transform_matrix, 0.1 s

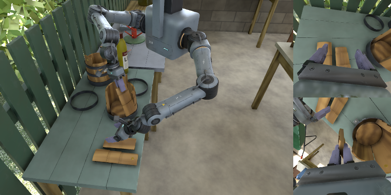R 488 101 276, -4 32 -95, 1 -95 -32, 14. L 651 213 139, 31 -72 -62, -90 -43 5, 86. Base. Camera 988 820 970, -52 -54 -66, -72 70 -1
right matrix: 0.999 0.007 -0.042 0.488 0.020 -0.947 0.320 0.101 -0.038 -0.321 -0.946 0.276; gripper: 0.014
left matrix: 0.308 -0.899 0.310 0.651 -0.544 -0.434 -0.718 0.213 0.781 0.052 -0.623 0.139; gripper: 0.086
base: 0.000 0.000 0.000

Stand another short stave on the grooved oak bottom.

right matrix: 0.999 -0.033 -0.026 0.467 -0.028 -0.980 0.196 0.110 -0.032 -0.195 -0.980 0.261; gripper: 0.000
left matrix: 0.392 -0.853 0.344 0.696 -0.593 -0.520 -0.615 0.216 0.704 0.037 -0.710 0.109
